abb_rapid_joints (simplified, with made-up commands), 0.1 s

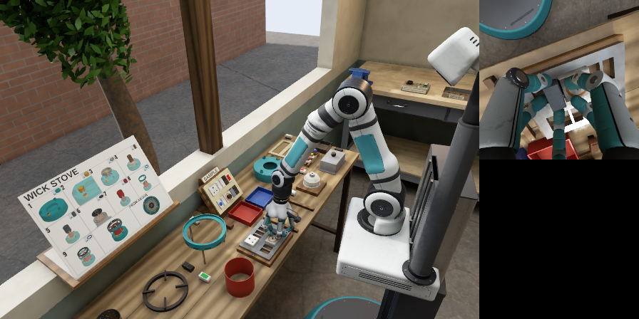R joints 5 18 137 24 26 -32, 423 14 59, 4 18 -98, 99 10 5, 41, tips 0 -30 147, 25 -8 146, 15 21 145, -18 24 147, -25 -8 146. Torso joints 664. Base. Camera 134 960 1056, 35 -76 -54, -92 -39 -5
MoveAbsJ [5.0,17.7,136.6,23.8,26.3,-32.3], v10, fine, tool0;
g_MoveTo 41.2;
Set_thumb [0.0,-29.9,146.7];
Set_index [24.7,-7.9,145.7];
Set_middle [15.1,20.8,145.5];
Set_ring [-17.8,24.5,146.9];
Set_little [-25.1,-8.3,145.8];
Set_torso [663.6];
Set_base [0.0,0.0,0.0];

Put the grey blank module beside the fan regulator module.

MoveAbsJ [5.0,17.9,136.6,24.0,26.2,-32.5], v10, fine, tool0;
g_MoveTo 40.6;
Set_thumb [0.0,-30.2,146.6];
Set_index [24.3,-8.2,145.9];
Set_middle [15.3,21.5,145.8];
Set_ring [-18.4,24.2,147.0];
Set_little [-25.9,-8.8,146.3];
